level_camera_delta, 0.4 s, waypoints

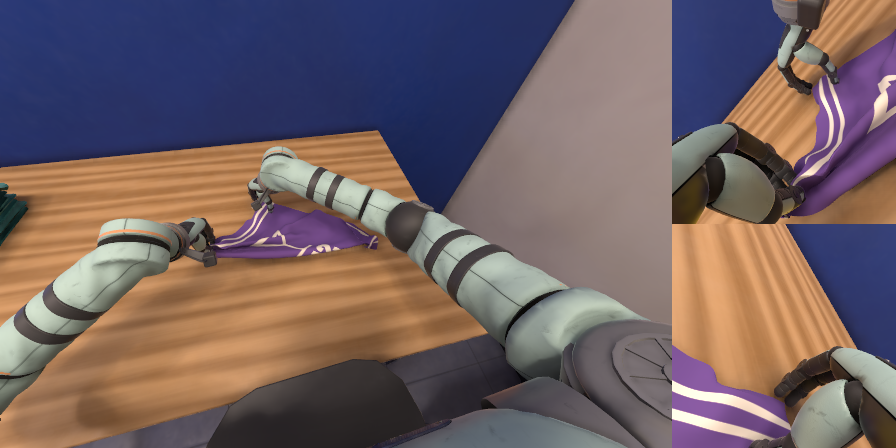R -183 507 441, 0 100 0, -75 0 66, 41, tips 12 13 104, 18 66 105, 4 67 105. L -261 456 269, -1 100 5, 15 5 -99, 0, tips 15 -37 103, 17 -49 105, 3 -49 105. Base. Head -15 45. Camera 1339, 3 80 60, 100 -4 0

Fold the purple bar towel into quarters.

R500502500500500500472t501517498i500488498m500491499 L500500500500500500500t500486494i500511495m500505497 B500500500 E501500
